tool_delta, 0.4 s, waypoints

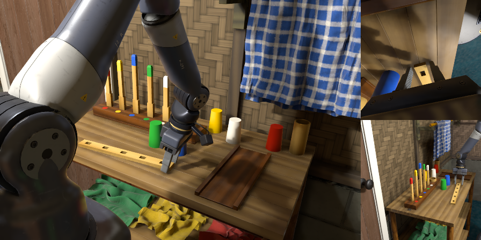R -21 449 722, -23 96 12, -41 1 -91, 46. Base. Camera 466, 1 40 92, 100 -2 0

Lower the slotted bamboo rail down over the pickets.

R500500500500500500473 B500500500
